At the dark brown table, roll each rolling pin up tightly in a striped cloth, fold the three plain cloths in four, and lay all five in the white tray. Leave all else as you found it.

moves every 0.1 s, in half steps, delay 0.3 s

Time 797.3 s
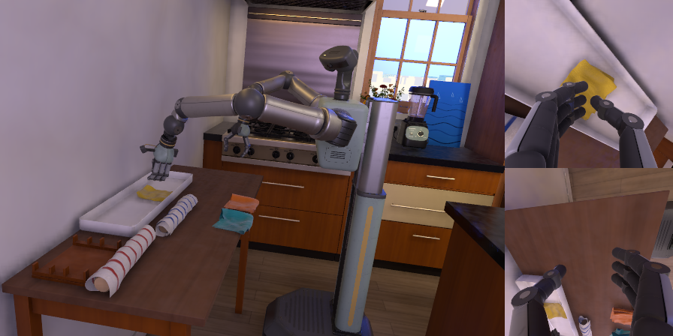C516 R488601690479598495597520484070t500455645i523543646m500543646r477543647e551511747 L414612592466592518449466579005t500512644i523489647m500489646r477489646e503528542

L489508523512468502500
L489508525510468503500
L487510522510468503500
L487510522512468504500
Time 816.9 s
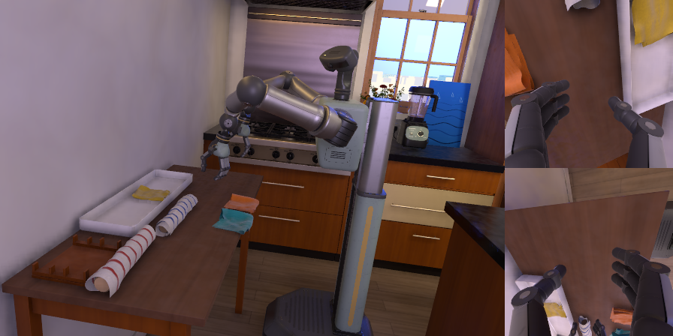C516 R488601690479598494597520484070t500455645i523543646m500543646r477543647e551511747 L470612619476597503410476537059t500540645i523463646m500463646r477462647e504518549

L536510505506474499500e499498508
L522506503e501492510
L510500501500496500500
L502498498
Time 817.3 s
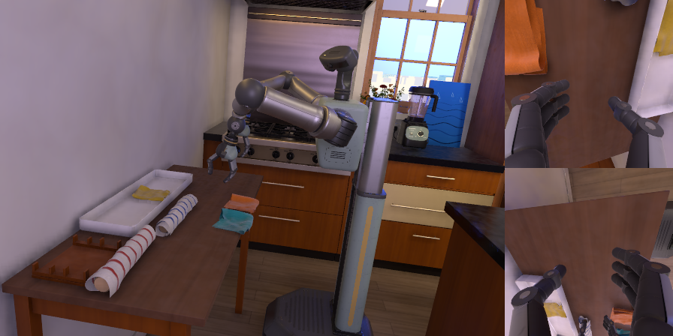C516 R488601690479598494597520484070t500455645i523543646m500543646r477543647e551511747 L478615620476597503404476516059t500540645i523463646m500463646r477462647e503519550

hold
hold
hold
B497503500
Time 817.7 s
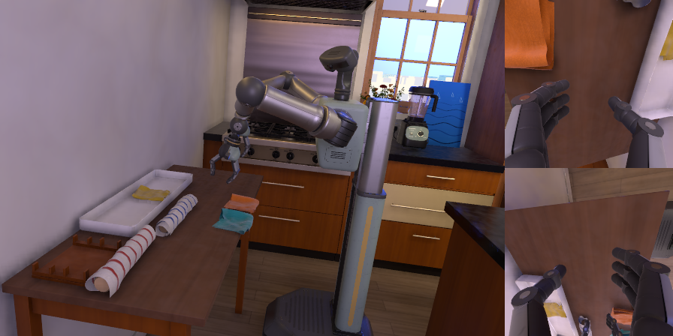C516 R488601690479598494597520484070t500455645i523543646m500543646r477543647e551511747 L478615621476597503404476514059t500540645i523463646m500463646r477462647e503519551

B488510500
L504498497502500500500 B477520500
B466528500
B460534500
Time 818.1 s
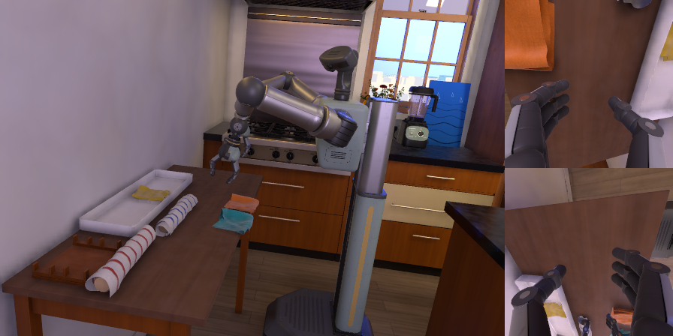C516 R489602689479598494597520484070t500455645i523543646m500543646r477543647e553511745 L479616619476597502404476514059t500540645i523463646m500463646r477462647e505519549

B459535500
B462533499
B469526499
B480516500
